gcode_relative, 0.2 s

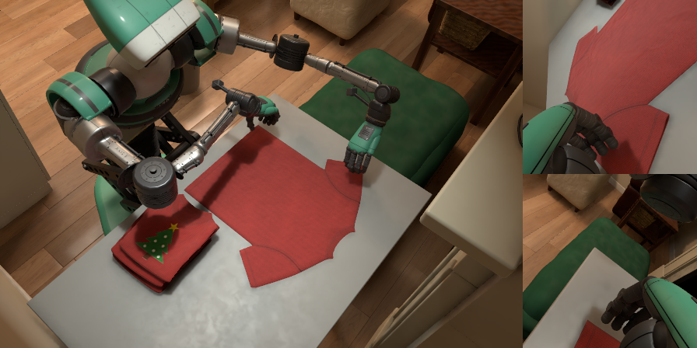R 356 190 830, -1 0 -100, 4 100 0, 31, tips 15 23 124, 21 69 126, 4 69 125, -12 70 122, -28 71 109. L 671 261 824, 16 -1 -99, 4 100 0, 31, tips 15 -24 124, 21 -70 125, 4 -70 125, -12 -70 122, -27 -73 109. Base. Camera 897 -595 1952, -31 47 -83, 79 61 5

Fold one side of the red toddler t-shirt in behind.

T1 G91 G1 X0.4 Y0.2 Z-4.5 A0.0 B-0.1 C-0.1 S23.3
T1 M100 (thumb) 0.0 4.3 -0.6
T1 M100 (index) 0.0 -2.2 -0.5
T1 M100 (middle) 0.0 -1.0 -0.5
T2 G91 G1 X0.2 Y0.1 Z-3.8 A0.0 B0.0 C0.0 S31.0
